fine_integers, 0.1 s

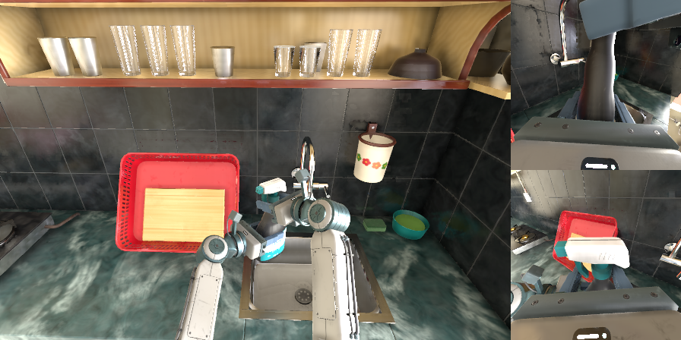R 749 -17 524, 73 60 -34, 64 -77 1, 52. L 754 -30 415, 63 -76 -17, -77 -64 -1, 56. Head 2 29. Camera 149 2 958, 87 3 -49, 3 -100 0
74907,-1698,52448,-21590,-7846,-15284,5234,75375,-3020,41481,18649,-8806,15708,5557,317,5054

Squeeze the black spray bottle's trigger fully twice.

74534,-1315,52502,-21555,-7717,-15160,8434,75395,-3104,41722,18652,-8786,15735,4853,317,5056
